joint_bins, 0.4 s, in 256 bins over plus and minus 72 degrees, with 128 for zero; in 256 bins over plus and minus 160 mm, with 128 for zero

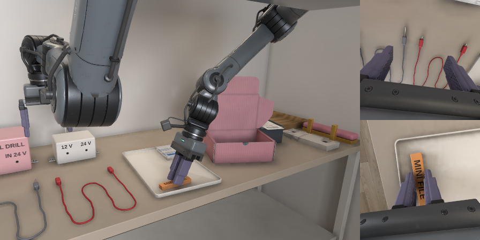R joints 66 19 -123 93 -27 -16 -115, 341 11 25, 1 40 -92, 100 -2 0, 19. L joints 21 5 -3 83 25 -105 155, 542 295 155, 0 0 -100, -4 -100 0, 94. Torso joints 705. Base. Camera -241 382 380, 81 -53 -26, -54 -84 3

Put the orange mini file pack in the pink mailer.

134 134 132 141 121 121 140 46 128 128 128 128 128 128 128 255 128 128 128 128
